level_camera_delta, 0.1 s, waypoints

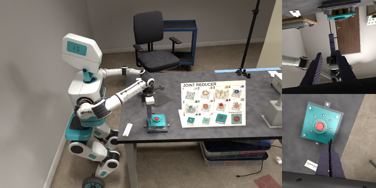R 3 852 969, 0 100 0, 13 0 -99, 3. L -19 828 1199, 3 1 -100, 100 0 3, 36. Base. Camera 990, -3 57 82, 100 6 0

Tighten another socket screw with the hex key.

R500501501501609500497 L500500499500501500500 B500500500
